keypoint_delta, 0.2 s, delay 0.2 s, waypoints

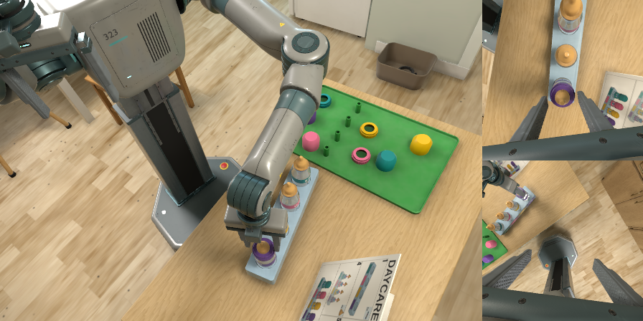R -380 453 474, 1 100 0, -99 1 -17, 128. L -68 843 322, 0 100 0, 98 0 -20, 62. Base. Camera 998, -12 82 56, 99 14 0

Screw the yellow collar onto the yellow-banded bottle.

R501500501498502501498499498 L543460552500499526498500472 B500500500
